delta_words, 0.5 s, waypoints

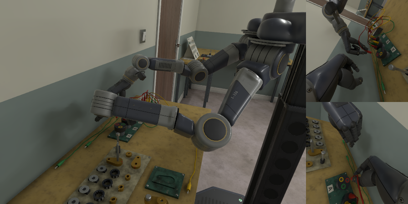R -138 404 807, 2 100 -6, -93 0 -38, 0, tips 14 39 126, 16 56 126, 7 44 68, -10 42 60, -21 40 54. L -187 375 693, -47 80 37, -17 32 -93, 9, tips 15 -30 125, 16 -63 126, 7 -44 74, -10 -40 66, -21 -39 60. Base. Camera 1333, 2 40 91, 100 -6 0

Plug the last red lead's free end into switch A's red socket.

R right 1 down 16 near 2 tipnear 3 tipright 1t501509497i501491498m500500500r500500500l500500500 L right 0 close 1t499500500i500500500m500500500l500500500 B500500500
